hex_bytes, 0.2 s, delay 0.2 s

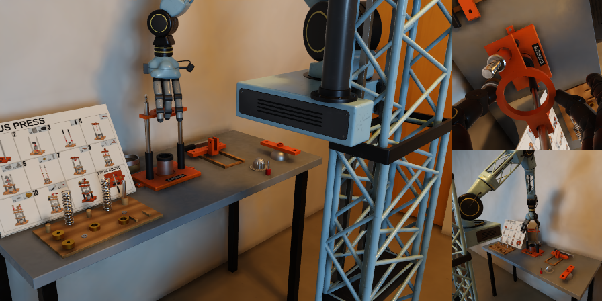R -199 385 1464, -2 100 -4, 31 -4 -95, 82, tips 0 -55 176, 30 95 176, 0 50 178, -30 94 176. Base. Camera 629, 0 34 94, 100 -1 0

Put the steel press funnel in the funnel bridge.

7FA7F19AB8008008008FA800800800800800800800800800800800800800800800
